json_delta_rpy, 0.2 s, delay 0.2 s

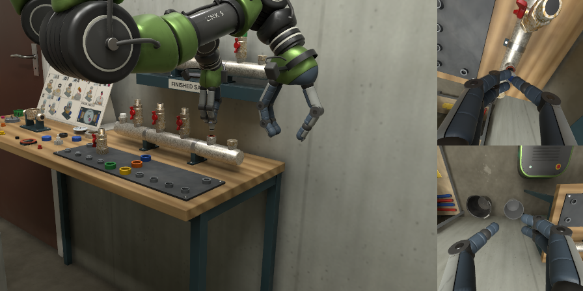R 378 -335 195, 0 0 -100, -8 100 0, 37, tips 0 -28 146, 12 27 147, -12 27 147. L 576 4 135, 5 2 -100, 96 29 6, 1, tips 0 12 145, 12 -7 146, -12 -7 146. Base. Camera -298 -688 375, 77 58 -28, 61 -79 3

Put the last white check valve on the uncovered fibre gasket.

{"left": {"position": {"x": -0.3, "y": 0.3, "z": -9.3}, "grip": 0.00}}
